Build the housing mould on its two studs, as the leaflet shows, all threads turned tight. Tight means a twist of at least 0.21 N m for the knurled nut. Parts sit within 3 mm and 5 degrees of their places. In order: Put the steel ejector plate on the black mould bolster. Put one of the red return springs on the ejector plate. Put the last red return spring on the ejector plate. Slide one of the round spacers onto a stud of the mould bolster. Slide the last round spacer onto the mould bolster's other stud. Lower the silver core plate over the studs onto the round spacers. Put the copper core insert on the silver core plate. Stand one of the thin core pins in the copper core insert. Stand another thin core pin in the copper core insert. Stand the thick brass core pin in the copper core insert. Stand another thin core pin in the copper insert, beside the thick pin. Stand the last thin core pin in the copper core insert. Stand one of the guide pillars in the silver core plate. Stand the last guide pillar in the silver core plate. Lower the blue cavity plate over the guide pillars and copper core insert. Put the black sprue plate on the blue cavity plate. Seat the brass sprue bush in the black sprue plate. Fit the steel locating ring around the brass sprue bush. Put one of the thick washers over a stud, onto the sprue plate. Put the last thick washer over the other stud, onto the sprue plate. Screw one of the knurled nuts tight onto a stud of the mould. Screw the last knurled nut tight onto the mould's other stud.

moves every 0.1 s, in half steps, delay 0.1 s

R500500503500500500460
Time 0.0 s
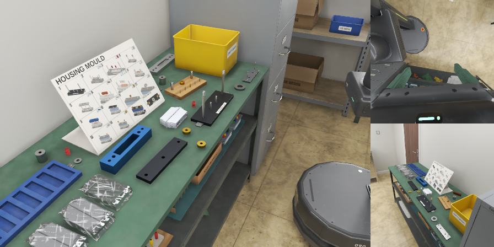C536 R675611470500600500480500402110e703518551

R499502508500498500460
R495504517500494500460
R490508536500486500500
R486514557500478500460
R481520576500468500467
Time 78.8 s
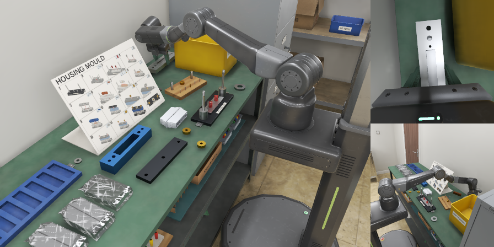C536 R464682644515594530589500455058e512603557

R460404465
R457404455
R464408447
R472410438
R487412431
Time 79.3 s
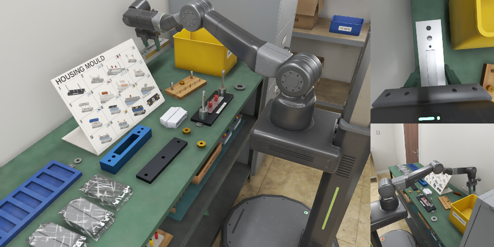C536 R454658631515594530589500455058e509591548

R505420422
R523432416
R541444412
R556458413
R566470415500502500500
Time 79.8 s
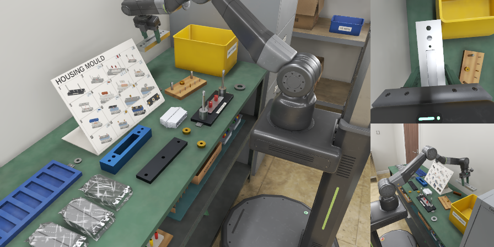C536 R462642609515594530589500455058e519560533

R570478417
R574486419
R578492421
R578498421
R575502421500502500500
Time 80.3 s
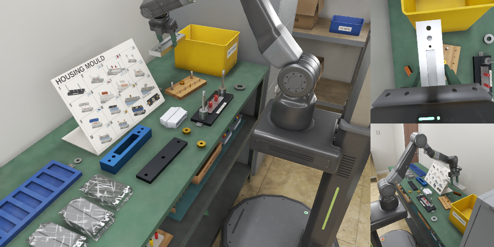C536 R482640587515594530589500455058e535539519

R575504421
R575506421
R574510419
R571512419499502498500
R568514419
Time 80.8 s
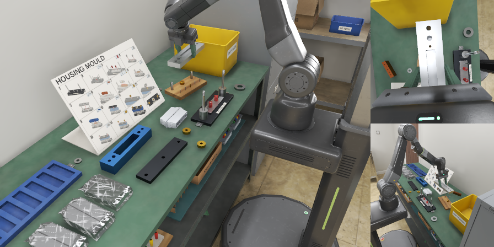C536 R502644565515594530588500453058e549528507

R566518415
R558518419
R549516426
R534514443
R520512464
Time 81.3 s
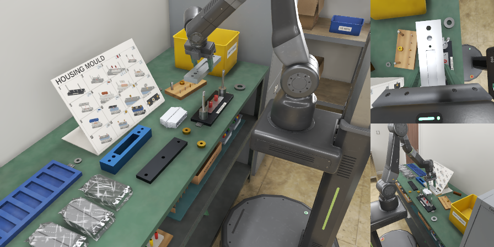C536 R517649545516594530588500453058e558524498

R511506481
R504500492
hold
hold
hold
hold
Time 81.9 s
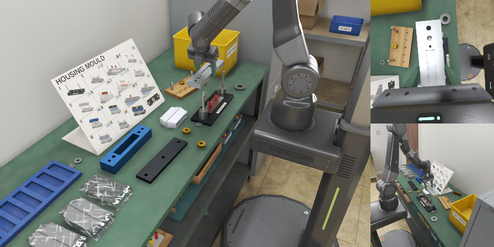C536 R518651543516594530588500453058e558524497

hold
R503496500
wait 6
R509498495
R519500488
R529502482
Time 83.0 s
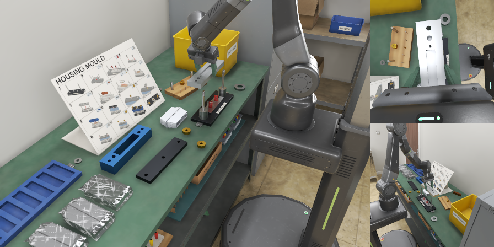C536 R519651542516594530588500453058e559523497

R536504477503500500500
R529504482
R515504490
hold
R502498499
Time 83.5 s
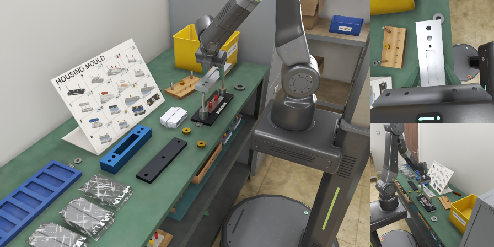C536 R526654539516594531588500453058e561523495

hold
hold
hold
R502500499
R502504499
R502506499
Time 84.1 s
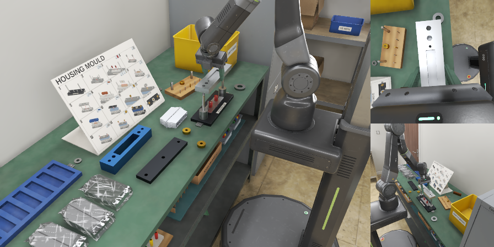C536 R526655538516594531588500453058e560523496

R502506499
R502506499
R502506499
R502506499
R502506499
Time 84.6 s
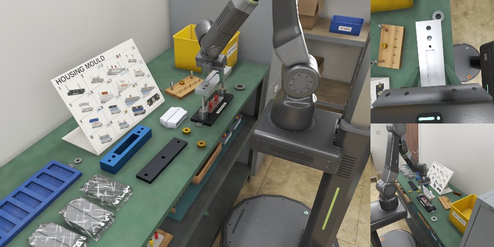C536 R526657538516594531588500453058e557524496

R502506499
R502506499
R502506499
R500506500
hold
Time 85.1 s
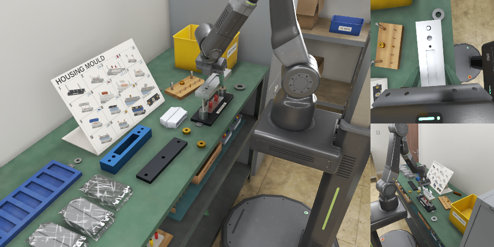C536 R526660538516594530588500453058e554525497

R502498499
hold
hold
R502506499
R502520499
R500534500
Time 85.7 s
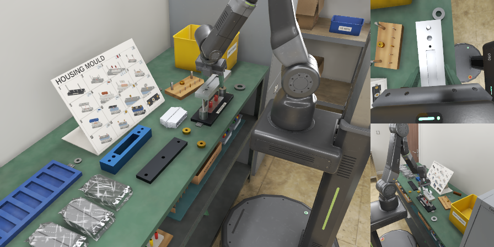C536 R526662538516594531588500453058e550527498

R503542500
R502536499
R502526499
R502522499
R502522499
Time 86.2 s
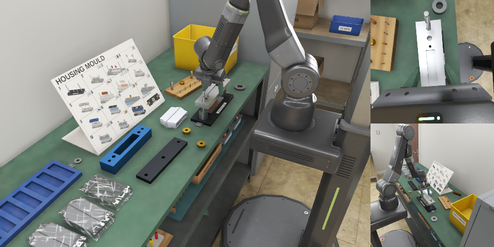C536 R526673538516594531588500453058e539532502

R502516499
R502510499
hold
hold
hold
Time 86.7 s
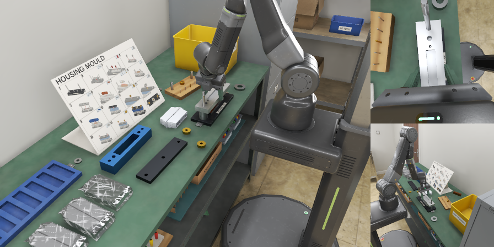C536 R526677538516594530588500453058e536535503

R502496499
hold
hold
hold
R502500499500500500514
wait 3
